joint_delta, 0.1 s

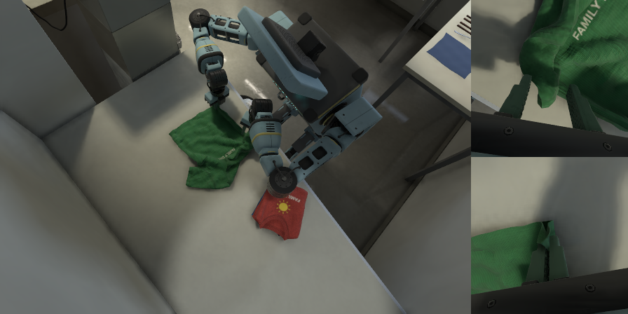R joints 110 61 -89 139 78 -88 -18, 357 -233 30, 1 0 -100, -99 -10 -1, 3. L joints 118 11 -90 128 78 -95 -34, 322 -4 69, 13 -2 -99, 48 -88 8, 48. Torso joints 313. Base. Camera 751 385 1117, -28 -29 -92, -84 54 8

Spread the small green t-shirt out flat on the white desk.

R500500500500500500500502 L518507539498549483523500 B500500500
